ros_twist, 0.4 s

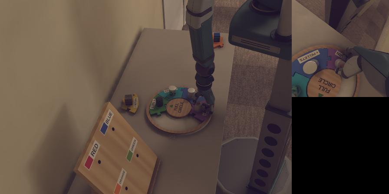R 219 281 933, 60 11 -79, -78 -11 -61, 18, tips 15 39 122, 23 71 95, 4 74 100. Base. Camera -274 1238 2039, 45 -56 -70, -83 -55 -9

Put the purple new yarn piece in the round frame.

twist: {linear: {x: 0.001, y: -0.001, z: -0.003}, angular: {x: 0.00, y: 0.00, z: 0.02}}
gripper: {position: 0.003}
thumb: {thumb_x: 0.000, thumb_y: 0.000, thumb_z: 0.000}
index: {index_x: 0.000, index_y: 0.000, index_z: 0.000}
middle: {middle_x: 0.000, middle_y: 0.000, middle_z: 0.000}
cmd_vel: {linear: {x: 0.000, y: 0.000}, angular: {z: 0.000}}
